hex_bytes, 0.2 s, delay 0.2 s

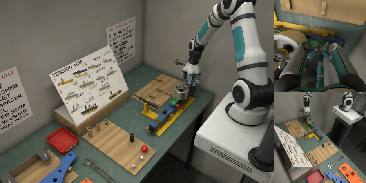R 331 819 1145, -4 100 -5, 99 4 11, 18, tips 0 -18 147, 15 -6 146, 10 13 146, -9 15 146, -17 -7 147. Base. Camera 953, 1 61 79, 100 -2 0

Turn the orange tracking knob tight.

8007FE8038067E6CFEDD980080080080A80E7FD8008008008008008008038077FB800800800
